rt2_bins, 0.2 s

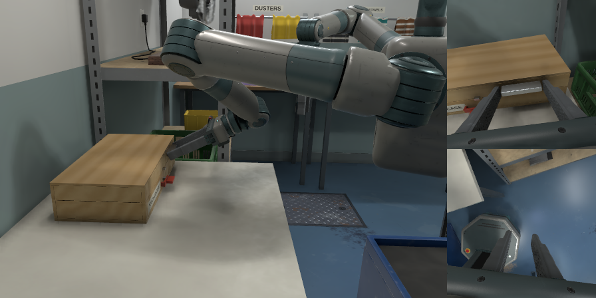R 395 -246 158, 0 0 -100, 1 -100 0, 40. L 661 136 79, 80 39 -45, 43 -90 0, 86. Base. Camera 47 1009 426, 44 -84 -31, -88 -47 1

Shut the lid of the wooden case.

0 128 128 128 128 128 128 175 128 128 128 128 128 128 68 128 128 128
